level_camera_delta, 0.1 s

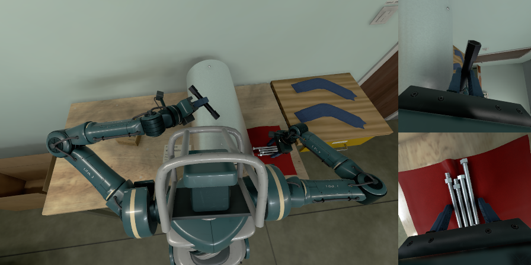R 376 912 399, -25 97 -2, -9 0 100, 62. L 8 530 422, 72 29 63, 49 -85 -17, 17. Base. Camera 1728, -1 87 49, 100 1 0

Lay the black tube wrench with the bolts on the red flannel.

R500500500500500500500 L561490513515509499484 B500500500
